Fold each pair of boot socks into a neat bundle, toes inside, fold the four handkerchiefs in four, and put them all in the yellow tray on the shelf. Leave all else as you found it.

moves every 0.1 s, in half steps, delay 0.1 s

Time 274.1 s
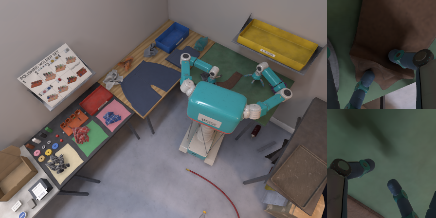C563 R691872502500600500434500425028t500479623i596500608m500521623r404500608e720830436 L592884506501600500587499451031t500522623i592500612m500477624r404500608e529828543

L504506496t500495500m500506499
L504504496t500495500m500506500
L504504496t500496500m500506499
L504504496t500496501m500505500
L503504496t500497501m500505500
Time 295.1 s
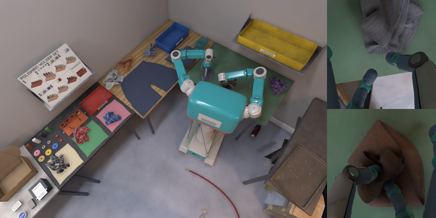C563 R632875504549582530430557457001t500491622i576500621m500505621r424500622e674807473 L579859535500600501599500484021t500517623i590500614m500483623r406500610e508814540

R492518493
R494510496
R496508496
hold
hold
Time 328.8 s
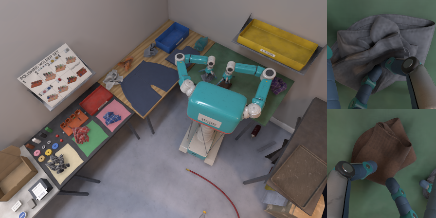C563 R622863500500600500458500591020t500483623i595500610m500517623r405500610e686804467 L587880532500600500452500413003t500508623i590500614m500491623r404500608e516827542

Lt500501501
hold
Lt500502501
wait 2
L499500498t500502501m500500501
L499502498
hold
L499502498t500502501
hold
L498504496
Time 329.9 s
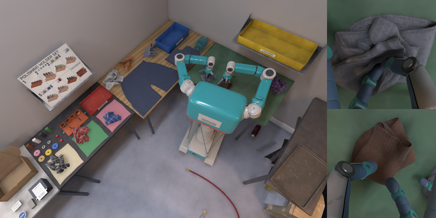C563 R622863500500600500458500591020t500483623i595500610m500517623r405500610e686804467 L587881532500600500452500413003t500508623i590500614m500492623r404500608e516828542

hold
Lm500499500
Lt500503501
hold
L499504498
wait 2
Lm500498501
hold
L499496498t500510502m500491501
L499490498500504500500t500518501m500482501
L498480496500508500500t500520501m500481501
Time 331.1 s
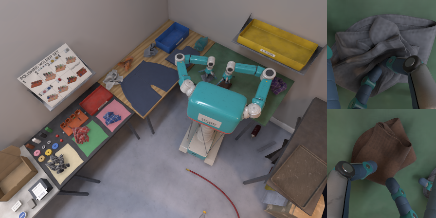C563 R622863500500600500458500591020t500483623i595500610m500517623r405500610e686804467 L587880532500600500451500413009t500512623i590500614m500490622r404500608e516828542

L498460496500514500500t500516500m500482500
L499444498500522500500t500510500m500488500
L501438502500530500500t500499499i506500495m500502499
L502442504500532500500t500484496i505500496m500520494r502500502
L502458504498524501500t500497500m500502500r501500501
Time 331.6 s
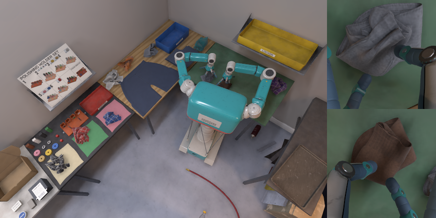C563 R622863500500600500458500591020t500483623i595500610m500517623r405500610e686804467 L587869532500600500435500424041t500528623i592500613m500474622r404500608e516822542

L501474502500516500500t500497501i504500497m500501502r500500499
Lt500496499i502500498m500505499r500500499
Lt500501500m500498501r499500499
Lt500501501i502500498m500498501r497500497
Li503500497r497500497
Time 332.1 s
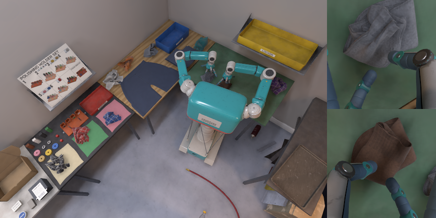C563 R622863500500600500458500591020t500483623i595500610m500517623r405500610e686804467 L588865533500600500428500431027t500521622i594500611m500481622r407500611e517819542

Lt500501502m500497502r498500498
Lt500517504i505500495m500482504r496500496
Lt500548500i508500492m500451500r492500492
Lt500567485i510500490m500432486r489500489
Lt500558476i509500490m500438475r489500489
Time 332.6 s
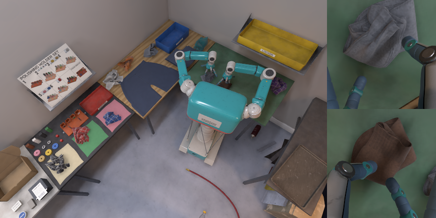C563 R622863500500600500458500591020t500483623i595500610m500517623r405500610e686804467 L588865533500600500428500431094t500555627i597500607m500448628r404500609e517819542

Lt500536475m500460473
Lt500517484
hold
hold
Rt500498500i502500498m500502501
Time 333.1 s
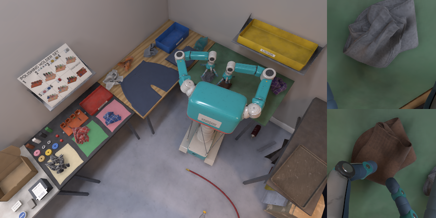C563 R622863500500600500458500591020t500483623i595500610m500517623r405500610e686804467 L588865533500600500428500431126t500604600i603500602m500398602r396500600e517819542

Rt500481504i504500496m500519505r496500496
Rt500450502i506500493m500552501r493500493
Rt500429486i509500490m500571487r491500490
Rt500436473i509500491m500566473r492500491
Rm500543472
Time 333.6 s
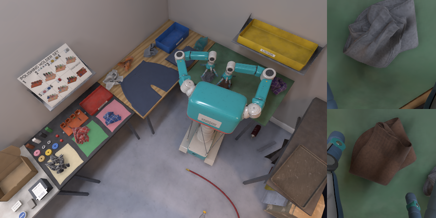C563 R622863500500600500458500591126t500422621i599500606m500575623r400500604e686804467 L588865533500600500428500431126t500604600i603500602m500397602r396500600e517819542

Rt500483484
Rt500493492
Rr497500496
R499498498t500502503i496500504m500495505r503500503 Lt500497504i497500504m500504504r505500506
R500502500500498500500t500511509i489500509m500488511r509500508 L499498498t500489509i490500508m500511509r512500510
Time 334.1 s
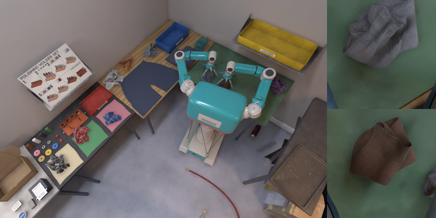C563 R622863500500600500458500591126t500396600i603500601m500604601r398500602e686804467 L588865533500600500428500431126t500604599i603500602m500397601r396500600e517819542

R501506502500496500500i491500507m500490508r508500506 L500502496500502500500t500489509i489500508m500509507r511500509
R502512504500494500500t500511508i496500503m500496503 L500508491500504500500t500489508i488500508m500504502r506500504
R504518504500490500500t500509506i501500498m500501498 L501514488500506500500t500491506i495500503m500499498r500500498
R504524504498488501500t500506505i503500497r498500497 L501520488500506500500t500494505i496500503m500498497
R503530505498486501500t500500499i507500494m500507494r493500494 L501524488500508500500t500499500i492500505m500493494r493500494
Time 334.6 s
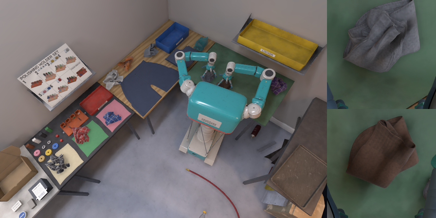C563 R623866502500600500453500588126t500412613i590500614m500590614r410500613e687806468 L588867531500600500426500433126t500589613i589500613m500410613r410500614e517821542

R503532505500486500500t500497498i513500487m500513487r487500487 L499528489500508500500t500502498i499500500m500487487r487500487
R502534504500486500500t500501501i505500495m500505495r495500495 L500528491500506500500t500499501i501500500m500495495r495500495
R501534502i497500501m500498500r503500501 L499530494500504500500i502500499m500503501r502500500
R500534500i496500502m500497502r504500502 L500532496m500504502r503500501
R499532498i499500499m500499499r501500499 L498532496m500501499r500500499
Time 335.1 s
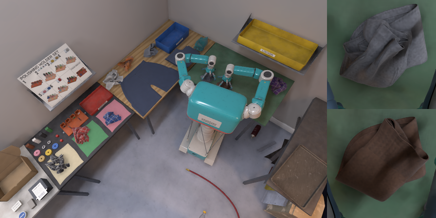C563 R624876503500600499444501583126t500413614i592500612m500593612r407500612e687812469 L588876529500600500422500437126t500587614i587500614m500408612r408500612e517825542

R499530498i502500497m500502497r498500497 L499530498m500498497r498500497
R499526498i503500496m500503496r497500496 L499526498m500497496
R499520498i506500494m500506494r494500494 L499520498m500494494r492500493
R501512497t500509505i504500497m500504497r496500497 L499512498t500491505i486500507m500496497r496500497
R501506497t500501500i514500486m500514486r486500486 L499506498t500500499i501500500m500486486r488500488
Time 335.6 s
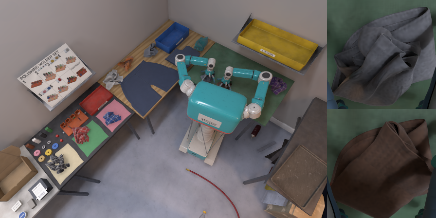C563 R624883503500600499444501583126t500413614i590500613m500591613r409500613e687817469 L588883529500600500422500437126t500587614i586500614m500409613r408500613e517830542

Rt500498499i505500495m500505495r495500495 Lt500502499i503500499m500495495r499500498
Ri497500501m500497501r503500501 Lm500503500r505500502
Ri495500503m500495503r505500503 Li502500498m500505503r505500503
Ri499500500m500499500r501500500 Lm500506503r505500503
Ri502500497m500502497r498500497 Lt500495502i493500503m500501501r501500500
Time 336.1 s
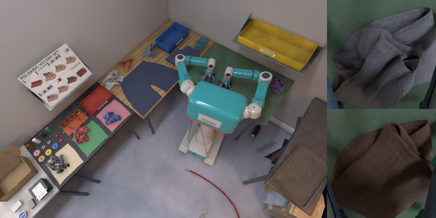C563 R624885503500600499444501583126t500413615i591500613m500591613r409500613e687818469 L588884529500600500422500437126t500587615i586500615m500408611r408500612e517830542

Ri503500496m500503496r497500496 Lt500486507i479500509m500513509r513500509
Ri506500494m500503496r494500494 Lt500501499i502500499m500501501r500500499
Rt500509505i505500496m500505496r495500496 Lm500500499r501500500
Rt500519508i492500505m500492505r508500505 Lt500507496i510500495m500500499r500500499
Rt500527509i477500513m500478512r523500513 Lt500503498i505500497m500501500r501500500
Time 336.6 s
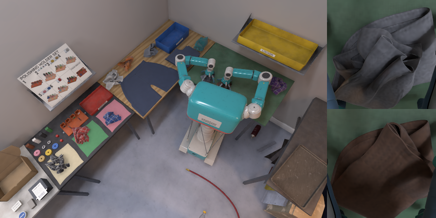C563 R624884503500600499444501583126t500415616i592500613m500591613r408500612e687818469 L588884529500600500422500437126t500584616i582500617m500413615r413500614e517830542

Rt500491495i507500493m500507493r493500493
Ri505500495m500506495r495500495
Rt500485494i502500497m500503497r498500497
Rt500494497i499500500m500499500r501500500
Rm500499500
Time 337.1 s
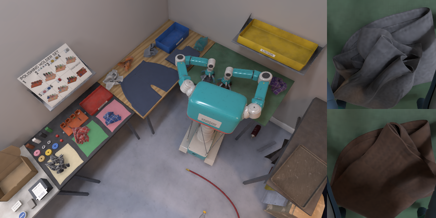C563 R624884503500600499444501583126t500416616i586500615m500586615r414500615e687818469 L588884529500600500422500437126t500586614i586500614m500414614r414500614e517830542

Rr499500499
Rt500509505i493500504m500492505r507500504 Lt500495504i495500504m500506504r504500504
Rt500514508i486500508m500487508r513500508 L499500498t500489508i488500508m500512508r510500508
Rt500513507m500487507 Lt500489507i488500507r511500507
Rt500509504i489500505m500488505r511500505 L499500498t500488505i487500505m500512505r515500506
Rt500506501i490500502m500489502r512500502 Lt500490502i487500503m500513503r516500503
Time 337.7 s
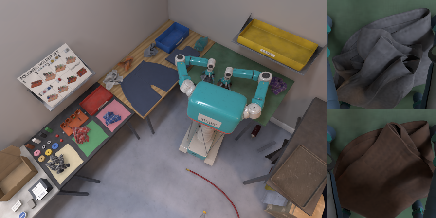C563 R624884503500600499444501583126t500427622i575500622m500574622r424500621e687818469 L588884529500600500422500437126t500576621i576500621m500424621r423500621e517830542

Rt500505500i488500501m500487501r510500501 Li489500501m500511501r510500501
Rt500504500i487500500m500488500r513500500 Li487500500m500513500r513500500
Rt500504500i488500500m500489500r512500500 Lt500498500i487500500m500512500r512500500
Rt500510500i495500500m500496500r505500500 Lt500495500i494500500m500505500r505500500
Rt500510500i495500500m500495500r505500500 Lt500489500i495500500m500506500r504500500
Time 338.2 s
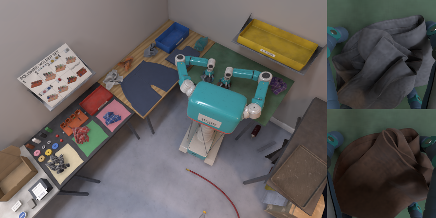C563 R624884503500600499444500583108t500435623i557500623m500557623r443500623e687818469 L588884529500600500422500437112t500567623i558500623m500442623r443500623e517830542

Rt500509500m500497500 Lt500489500
Rt500500501i490500501m500490501r511500501 Lt500494502i488500501m500512501r512500501
Rt500510501i475500498m500475498r525500498 Lt500485501i470500498m500529498r529500497
Rt500523499i461500492m500461492r539500492 Lt500474498i457500490m500543491r542500490
Rt500526496i465500490m500464490r535500490 Lt500475496i464500490m500535490
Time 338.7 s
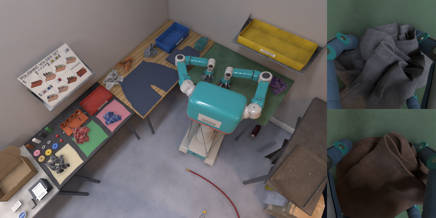C563 R624884503500600499444500583078t500449624i540500623m500541623r460500623e687818469 L588884529500600500422500437076t500550624i539500623m500461623r463500623e517830542

Rt500515496i483500495m500482495r518500495 Lt500485496i484500495m500516495r515500495
Rt500511497i491500499m500491499r509500499 Lt500489497i493500500m500507500r507500500
Rt500505500i499500503m500497502r502500503 Lt500495500i499500503m500501503r502500503
Rt500502501i501500503m500500502r500500503 Lt500499501i501500503m500499503r500500503
Rt500500501i502500503m500500502r499500502 Li502500503m500499502r499500503
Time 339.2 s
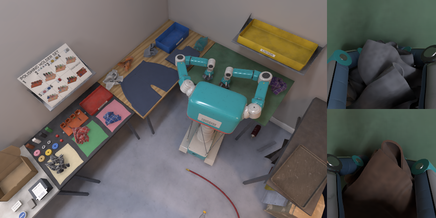C563 R624884503500600499444501583036t500471622i518500620m500520620r481500620e687818469 L588884529500600500422500437036t500530622i518500619m500481620r482500620e517830542

Rt500500501i502500502m500500502 Lt500500501m500499502r499500502
Rm500500501r500500501 Lt500500501i502500502m500499501r499500501
Ri501500501m500500501r499500501
hold
Lm500500501r500500501
hold
Rt500499500
hold
Li500500501
hold
Rt500501500i501500500m500500501
hold
Rr500500501
Rt500499500i501500501m500501500r499500501 Lt500500501i501500500m500499500r499500500
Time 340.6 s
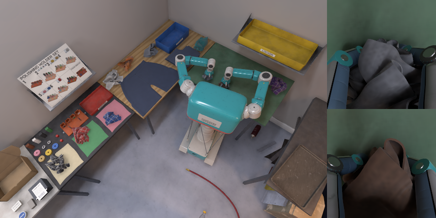C563 R624884503500600499444501583040t500469623i522500623m500522623r478500622e687818469 L588884529500600500422500437040t500531623i521500623m500478623r478500623e517830542

Rt500492501i511500502m500511501r489500502 Lt500508501i511500502m500489502r489500502
Rt500481501i526500502m500526501r474500502 Lt500519501i527500502m500474502r474500502
Rt500477500i531500500m500532500r468500500 Lt500523499i534500500m500468500r468500500
Ri529500498m500529498r471500498 Li531500498m500470498r471500498
Ri522500496m500522497r477500496 Lt500508499i526500497m500476497r480500497
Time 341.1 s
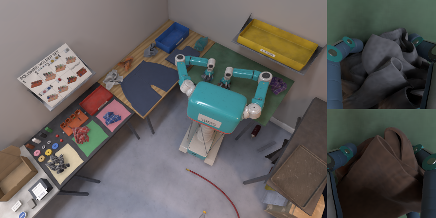C563 R624884503500600499444500583085t500449624i547500625m500547624r454500625e687818469 L588884529500600500422500437084t500552624i544500624m500454625r453500625e517830542

Ri507500498m500515496r488500497 Li519500496m500484496r493500498
Ri500500499m500507498r499500500 Li512500497m500494499r499500500
Ri497500501m500497501r504500501 Li500500499m500503501
Rm500494502 Li493500502m500507502
Rm500494502 Li492500502m500506501r502500500
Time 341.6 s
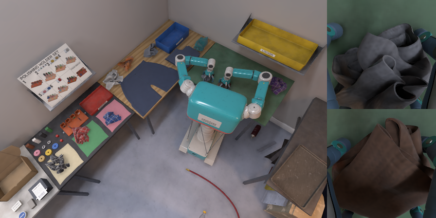C563 R624884503500600499444501583104t500444623i558500623m500562622r441500623e687818469 L588884529500600500422500437105t500556623i564500621m500438622r442500623e517830542

Lt500499500i492500502m500505501r504500500
Ri499500500 Lt500492501i486500502m500513502r512500501
Lt500486500i478500501m500522501r521500500
Rm500499500 L499500498t500486499i477500499m500522499r520500499
Lt500492499i487500499m500514499r511500499
